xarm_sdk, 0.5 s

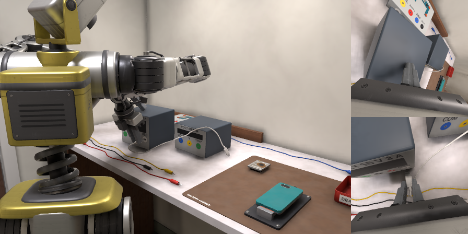R 316 -176 56, 27 -27 -93, -69 -72 0, 15. L 429 -202 156, -6 -61 -79, -50 -67 55, 0. Base. Camera -759 -220 435, 96 -9 -26, -10 -100 0
right.set_servo_cartesian([316.2, -175.7, 55.8, 179.7, -22.3, -43.6])
right.set_gripper_position(115)
left.set_servo_cartesian([428.8, -202.2, 156.0, 145.0, -15.3, -26.3])
left.set_gripper_position(0)
base.move(0.0, 0.0, 0.0)

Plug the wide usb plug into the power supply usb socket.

right.set_servo_cartesian([320.9, -178.3, 54.5, 180.3, -21.8, -43.8])
right.set_gripper_position(1)
left.set_servo_cartesian([425.4, -199.3, 138.0, 146.6, -13.9, -27.2])
base.move(0.1, 0.0, 0.0)
